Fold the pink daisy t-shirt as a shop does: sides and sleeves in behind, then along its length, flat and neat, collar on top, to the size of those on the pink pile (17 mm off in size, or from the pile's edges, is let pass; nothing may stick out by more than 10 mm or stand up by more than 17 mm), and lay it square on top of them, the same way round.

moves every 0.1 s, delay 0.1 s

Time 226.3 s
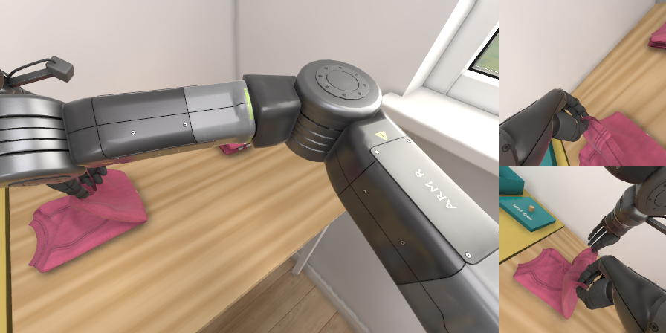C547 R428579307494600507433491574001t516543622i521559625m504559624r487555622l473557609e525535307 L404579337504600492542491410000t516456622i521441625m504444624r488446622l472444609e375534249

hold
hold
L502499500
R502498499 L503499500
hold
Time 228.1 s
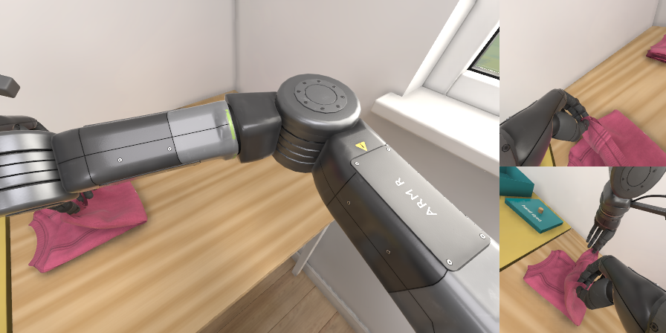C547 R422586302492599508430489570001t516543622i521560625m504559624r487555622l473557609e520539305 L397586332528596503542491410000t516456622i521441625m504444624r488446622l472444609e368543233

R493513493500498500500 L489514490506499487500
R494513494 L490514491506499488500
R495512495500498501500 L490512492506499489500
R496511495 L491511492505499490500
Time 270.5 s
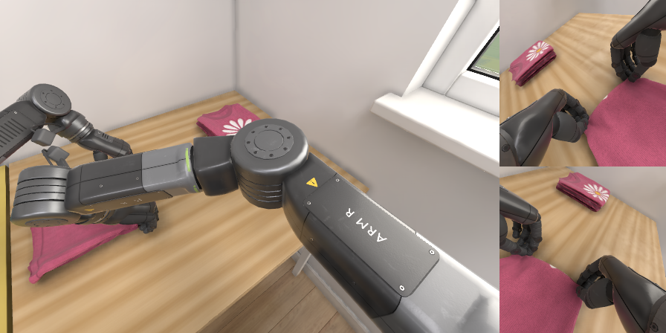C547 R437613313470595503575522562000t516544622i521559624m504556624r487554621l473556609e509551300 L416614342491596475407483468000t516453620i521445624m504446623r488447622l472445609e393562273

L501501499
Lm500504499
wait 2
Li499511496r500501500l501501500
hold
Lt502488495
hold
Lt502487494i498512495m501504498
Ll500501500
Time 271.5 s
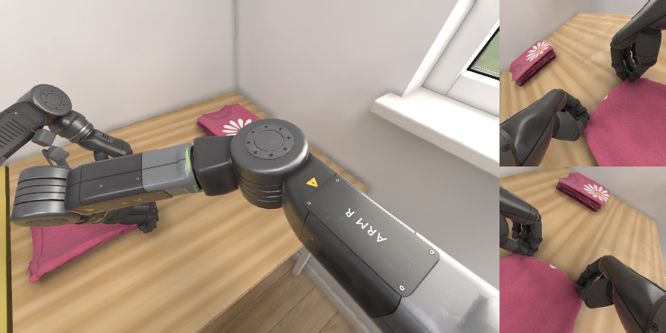C547 R437613313470595503575522562000t516544622i521559624m505556624r487554621l473556609e509551300 L416614342491597475407483468000t515451620i522445625m504447623r488449621l473447609e393562273

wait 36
R501498500 L500497499
R501496500e499504499 L500495499
R501494499e499506499 L501493499
R502493499e500506500 L501491499
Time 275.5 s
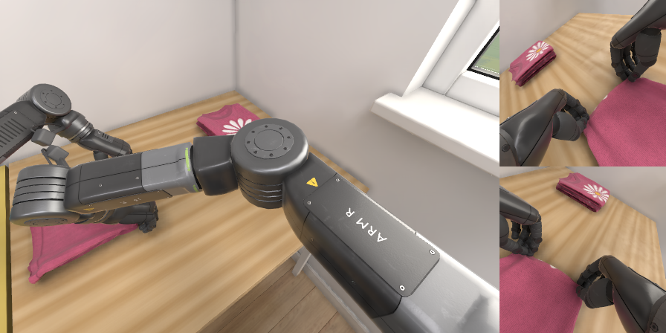C547 R437613313470595503575521562000t516544622i521559625m505556624r487554621l473556609e509551299 L416613342491596475407483468000t515450620i521445625m505448623r488449621l473447609e393561273

R502492499t501511496i500492498m500497499e499503500 L501491499
R501492500t500505499i500495499m500498500 L501492499
Rr500499500l500499500
L501497499
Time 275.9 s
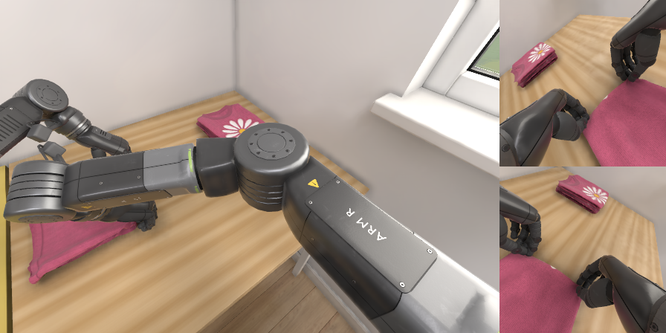C547 R437611313470595503576521562000t516544623i521558625m505556625r487554621l473556609e509553300 L416611342491596475407483468000t515450620i521445625m505448623r488449621l473447609e392560273

Rt500507497i499494498m500497499r500498500l500498500 L501498499
hold
hold
R502496499t500505498l500501500 L501496499t502490496i499511496m500501500l500499500
R502494499t499500500i500497500m500500499r500504500l500504500 L501494499t501500500i499505498m500498501r500496500l499496500
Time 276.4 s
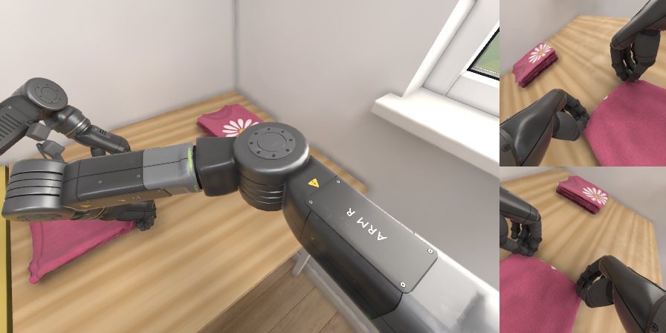C547 R437610313470595503576521562000t516543623i520558625m504556625r487552621l473554609e509553300 L416610342491596475407483468000t515450620i521445625m505448623r488449621l473447609e392560273

R501492499t499491501i500503500m500506500r500508500l500508500 L501492499t500514504i499496500m499491502r500489500l500493500
R501493499i501502500m500504500l500506500 L501492499t500514504i499497500m499494502r500492500
R501492499t499487501i501508500m500508501r500509500l500507500 L501492499t500517503i500492500m500491501r500491500l500493500
R501493499t500495501i500502501m500502501r500504500l500504500 L501492499t500507501i500497500m500497500r500498500l500495500
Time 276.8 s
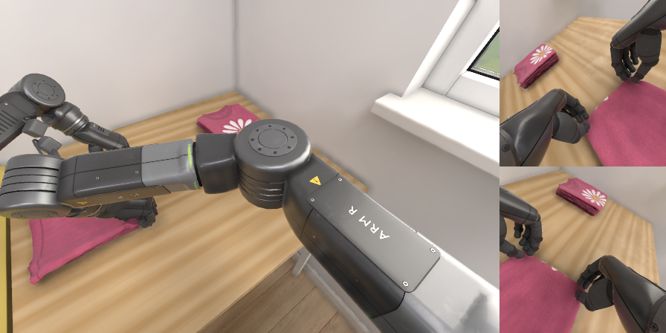C547 R437608313470595503576521562009t515535624i521560625m504560625r487559621l473561609e509551300 L416608342491596475407483468006t515462623i521441625m504441625r488440621l473441609e392559273

R501492499t500492500i500506500m500506500r500507500l500508500 L502492499t500509500i500493500m500493500r500493500l500492500
R501493499t500493500i500507500m500507500r500508500l500509500 L502493499t500509500i500492500m500492500r500492500l500491500
L501495499l500492500
Lm500496500
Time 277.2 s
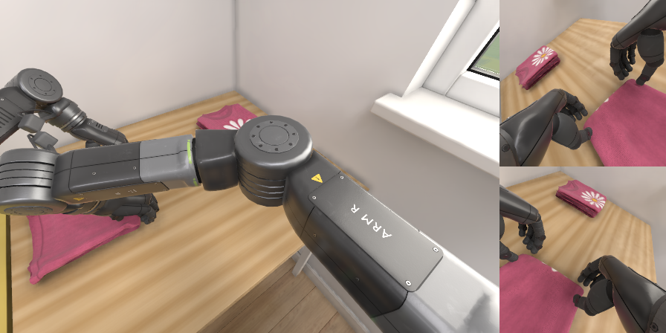C547 R437605312470595503576521562027t515526624i521568625m504568625r487569621l473571609e509550300 L416606342491596475407483468026t515474624i521432625m504433625r488432621l473431609e392558273

hold
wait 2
R502498500 L502499499
R504498501500501500500 L505499501500501500500 B500500503
R507498503500502500500 L509499504500502500500 B500500507
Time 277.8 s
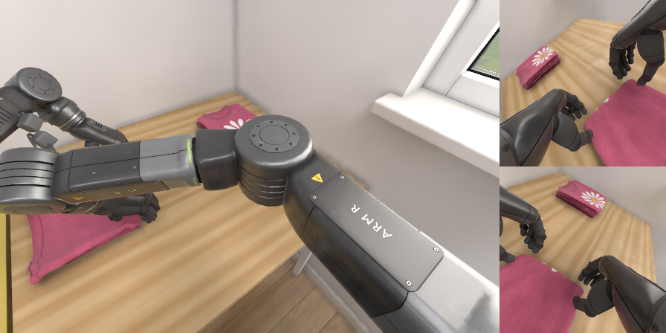C547 R437605313470595503576521562031t515524624i521570625m504570625r487571621l473573609e510550300 L416605342491596475407483468031t515476624i521430625m504430625r488430621l472428609e392558273

R510499505500503500500 L513498507500503500500 B500500512
R513499507500503500500 L516498509500503500500 B500500516
R515499508500504500500 L520498511500504500500 B499499519
R516499508500504500500 L521499511500504501500 B499499520
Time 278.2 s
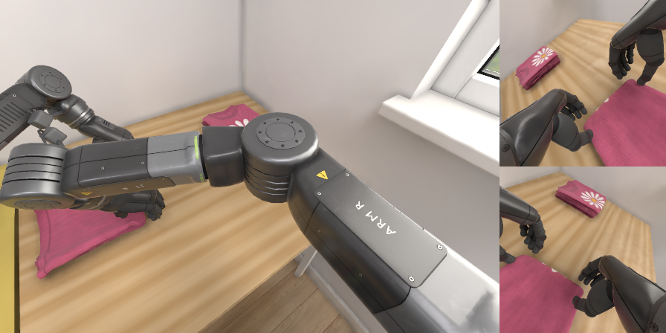C547 R440605315471595504578521559031t515524624i521570625m504570625r487571621l473573609e512550301 L420605345490596475406483471031t515476624i521430625m504430625r488430621l472428609e396558276

R517499508500504500500 L521498510500504501500 B500500520
R515499507500504500500 L519498509500504500500 B500500518
R512499506500503500500 L515499508500503500500 B500500515
R509499504500502500500 L512499505500502500500 B500500510
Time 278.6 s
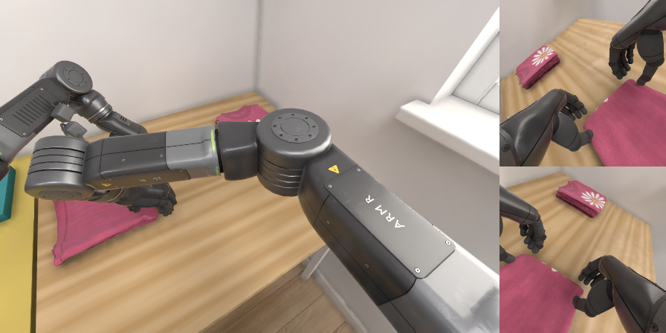C547 R445605318471595506581521555031t515524624i521570625m504570625r487571621l473573609e516550304 L427605349489596476405483476031t515476624i521430625m504430625r488430621l472428609e404557282

R506498501 L508498502 B500500505
R503499500
hold
hold
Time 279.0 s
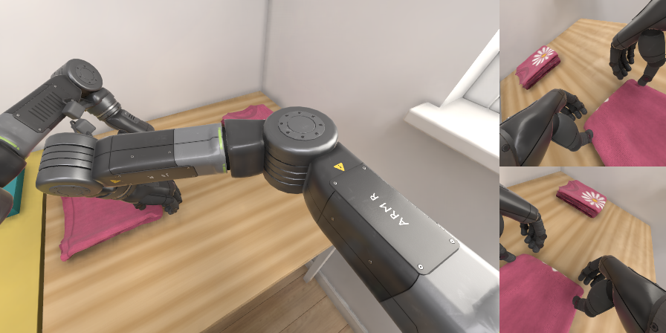C547 R448605319471596506582521554031t515524624i521570625m504570625r487571621l473573609e518550305 L430605351488596476404483478031t515476624i521430625m504430625r488430621l472428609e408557284

hold
R501500500t500502500i500497500m500498500r500497500l500497500 L500497499500499499500t500498500i500502500m500502500r500502500l500502500
Rt501507499m500498499 L499495498500498498500t500497500i500501500m500501500
R502501500500499499500t500502500i500498500m500498500r500499500l500498500 L497493498500498497500t501489498i500504499m500503499
R502502501500498498500t501506499i500497499m500498499r500499500 L496493497500498496500t500500501i500499500m501500500
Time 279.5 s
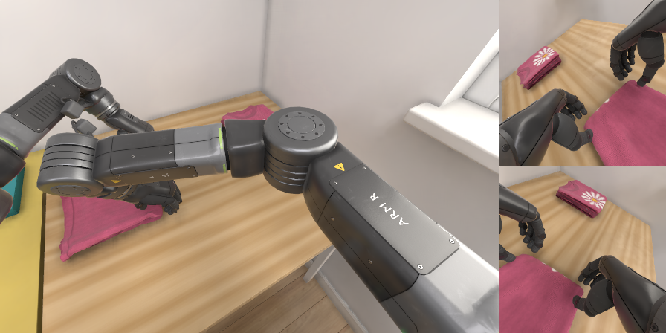C547 R448606319471596506582521554027t515526624i521568625m504568625r487569621l473570609e518550305 L430605351490596476404484477028t515475624i521431625m504431625r488431621l472429609e407557284

R502503501500497497500t500498500i499500500m500499500 L495492498500497496500t500492498i500504499m500503499
R501503502500497497500 L495491498500496496500t499504501i500499501m500500501
R501503502500496496500t500497501i500501501 L495491498500497496500t500496499i500501500m500501500
R501504502499496495500 L496492497500497496500t500505501i500499501m500499501
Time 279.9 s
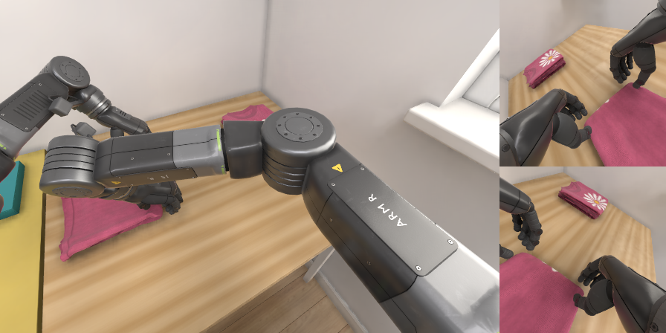C547 R448607320474597505581519556024t515528624i521567625m504567625r487568621l473570609e518550305 L428602351496597475404489473020t515469623i521434624m504433625r488432621l472430609e405557283

R501504502499495494500 L497493498500497496500
R501505502499495493500 L498494498500498497500
R501505501500495494500 L499496498500499498500
R500505500500497496500
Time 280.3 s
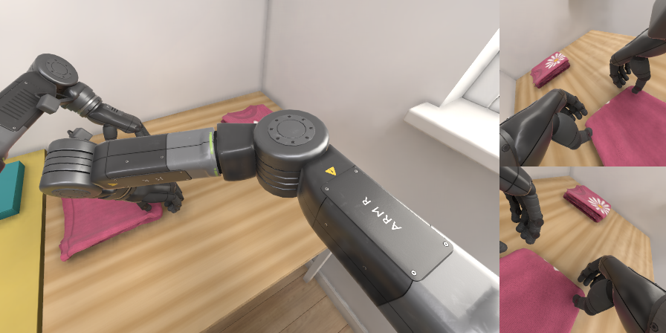C547 R448609321480598502578514560026t515526625i521567626m504567625r487568621l473570609e515550303 L427600350501597475405494470025t515473624i521433625m504433625r488432621l472430609e403557282

R500505500500498497500
R501504500500499498500
R501503500500499498500
R501502499
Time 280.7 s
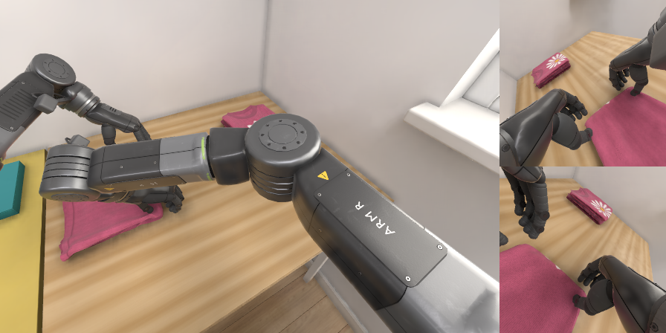C547 R448611321486599502577510563026t515527625i521567626m504567625r487568621l473570609e513551302 L426600350503597475405495469026t515473624i521433625m504432626r488432621l472430609e403557281

R501501499
hold
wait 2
R501500499
R501501499
